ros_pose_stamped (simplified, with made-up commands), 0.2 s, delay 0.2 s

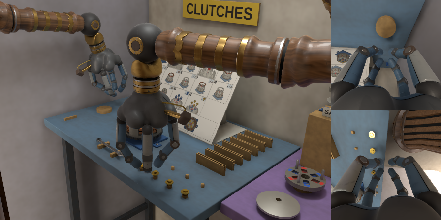R 402 64 907, 0 0 -100, -63 77 0, 27, tips 0 -23 179, 23 0 178, 0 23 179, -23 0 179. L 771 538 900, 34 -4 -94, -57 78 -24, 27, tips 0 23 179, 24 0 179, 0 -24 179, -23 0 179. Base. Camera -127 -368 1307, 76 54 -36, 59 -81 1
right_pose: {position: {x: 0.4022, y: 0.0641, z: 0.9075}, orientation: {x: -0.337, y: 0.941, z: -0.001, w: 0.001}}
right_gripper: {position: 0.0270}
right_thumb: {thumb_x: 0.0000, thumb_y: -0.0233, thumb_z: 0.1787}
right_index: {index_x: 0.0229, index_y: 0.0002, index_z: 0.1785}
right_middle: {middle_x: -0.0003, middle_y: 0.0232, middle_z: 0.1787}
right_ring: {ring_x: -0.0226, ring_y: -0.0004, ring_z: 0.1787}
left_pose: {position: {x: 0.7712, y: 0.5383, z: 0.9003}, orientation: {x: -0.319, y: 0.932, z: -0.076, w: 0.155}}
left_gripper: {position: 0.0274}
left_thumb: {thumb_x: 0.0000, thumb_y: 0.0234, thumb_z: 0.1787}
left_index: {index_x: 0.0236, index_y: -0.0002, index_z: 0.1787}
left_middle: {middle_x: 0.0002, middle_y: -0.0236, middle_z: 0.1794}
left_ring: {ring_x: -0.0233, ring_y: -0.0003, ring_z: 0.1790}
base: {forward: 0.0000, left: 0.0000, turn_left: 0.000}

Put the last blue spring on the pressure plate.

right_pose: {position: {x: 0.4020, y: 0.0649, z: 0.9077}, orientation: {x: -0.337, y: 0.941, z: -0.002, w: 0.001}}
right_thumb: {thumb_x: 0.0000, thumb_y: -0.0234, thumb_z: 0.1787}
right_index: {index_x: 0.0230, index_y: 0.0002, index_z: 0.1785}
right_middle: {middle_x: -0.0003, middle_y: 0.0229, middle_z: 0.1781}
right_ring: {ring_x: -0.0230, ring_y: -0.0004, ring_z: 0.1789}
left_pose: {position: {x: 0.7197, y: 0.5917, z: 0.8997}, orientation: {x: -0.353, y: 0.920, z: -0.069, w: 0.157}}
left_gripper: {position: 0.0278}
left_index: {index_x: 0.0237, index_y: -0.0002, index_z: 0.1787}
left_middle: {middle_x: 0.0002, middle_y: -0.0235, middle_z: 0.1794}
left_ring: {ring_x: -0.0234, ring_y: -0.0003, ring_z: 0.1790}
base: {forward: 0.0097, left: 0.0013, turn_left: -0.069}
